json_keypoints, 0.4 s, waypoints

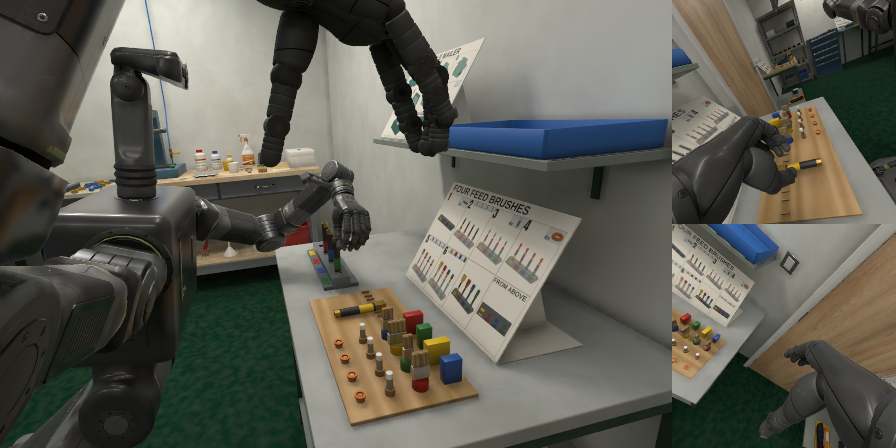R 325 -423 442, 0 0 -100, 100 -1 0, 96, tips 15 -12 123, 21 106 124, 4 106 125, -13 107 122, -28 104 102. L 437 138 158, -23 -33 -92, -24 93 -28, 24, tips 15 -27 124, 21 -67 125, 4 -66 125, -13 -67 121, -27 -69 109. Base. Camera 255 -701 462, 19 94 -28, 97 -22 -7
{"right": {"points": [324.6, -423.4, 561.5, 266.9, -422.8, 441.4, 382.9, -423.6, 441.7], "thumb": [15.0, -12.0, 123.1], "index": [21.1, 105.7, 124.2], "middle": [4.0, 106.3, 125.3], "ring": [-12.5, 106.7, 121.6], "little": [-28.1, 104.4, 102.2]}, "left": {"points": [464.5, 177.4, 267.7, 432.2, 158.3, 151.6, 442.7, 117.3, 163.8], "thumb": [14.9, -27.4, 124.3], "index": [20.8, -66.7, 125.0], "middle": [4.2, -66.1, 125.2], "ring": [-12.6, -67.0, 121.3], "little": [-27.5, -68.9, 108.8]}, "base": [0.0, 0.0, 0.000]}

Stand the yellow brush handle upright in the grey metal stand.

{"right": {"points": [324.9, -424.2, 561.0, 267.2, -423.6, 440.9, 383.2, -424.5, 441.2]}, "left": {"points": [436.1, 71.6, 214.3, 434.9, 88.3, 93.5, 432.6, 44.7, 95.3], "thumb": [14.8, -27.5, 124.3], "little": [-27.4, -68.8, 108.8]}}
